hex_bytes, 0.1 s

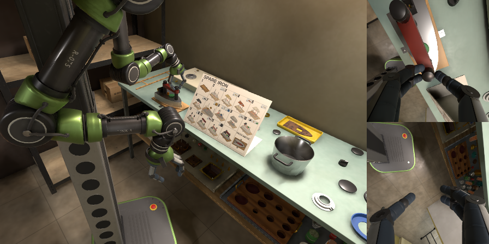R -21 623 535, 29 95 11, 89 -31 34, 49, tips 0 -34 146, 12 32 147, -12 32 147. L -16 631 1241, -1 100 -1, 96 1 26, 21, tips 0 22 144, 12 -15 146, -12 -17 147. Base. Camera 775, 3 59 81, 100 -4 0

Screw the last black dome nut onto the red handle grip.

8008008008008008009B78008008008008008008008008008058077FE7F2802652DB28008138078008008008008237FC800800800
